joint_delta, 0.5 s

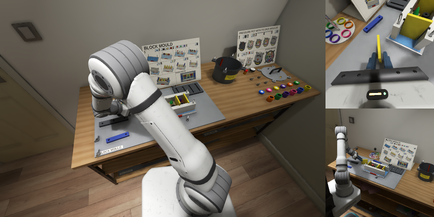R joints -48 38 109 -63 56 139, 518 267 72, 54 -51 -67, -68 -74 1, 20. Torso joints 452. Base. Camera 0 143 678, 63 -6 -77, -10 -99 0

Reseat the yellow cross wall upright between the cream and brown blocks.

R547446491617439354500 B500500500
